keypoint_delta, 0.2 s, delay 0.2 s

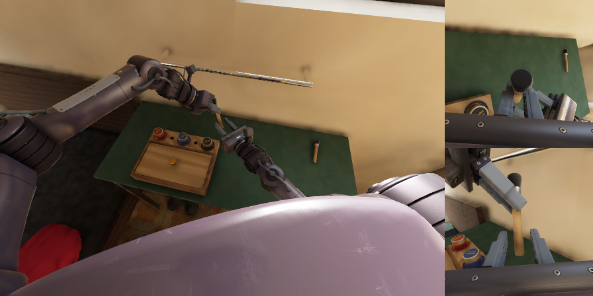R -1 532 426, -55 7 83, 83 0 55, 34. L -24 490 456, 63 75 22, 75 -50 -44, 13. Base. Camera 724, 0 86 51, 100 0 0

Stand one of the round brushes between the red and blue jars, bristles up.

R513499481501501501502501500 L500500500491506506510494494 B500500500
